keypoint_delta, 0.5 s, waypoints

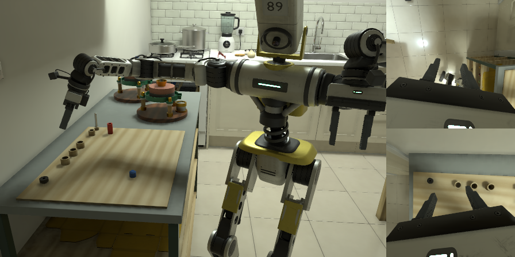R -427 394 1038, -40 91 -8, -21 0 98, 70. L 341 281 645, -10 95 -29, -94 0 34, 50. Base. Camera 575, 1 37 93, 100 -2 0

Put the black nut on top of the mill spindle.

R489626401463478510465478455 B500500500
